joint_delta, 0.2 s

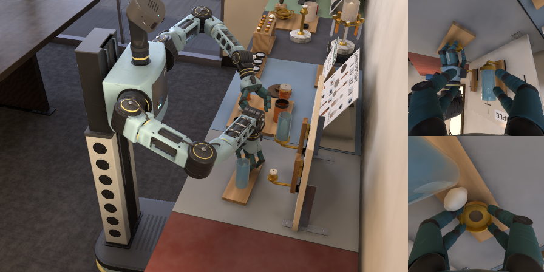R joints 73 23 -84 91 74 -90 -68, 465 -41 803, 0 1 -100, -72 70 0, 38, tips 20 -28 130, 19 26 130, -19 28 131, -19 -26 130. L joints 113 72 -120 125 -71 27 68, 474 120 949, 39 -71 -58, 87 49 0, 65, tips 19 41 131, 19 -41 131, -19 -41 131, -19 40 131. Torso joints 618. Base. Camera 526 -1338 1950, -14 77 -62, 98 18 0

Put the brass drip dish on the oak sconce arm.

R546504540520546440510485t499525492i500465484m500462483r500535484 L500500500500500500500501t500499499i500500500m500500500r500500500 B500500500
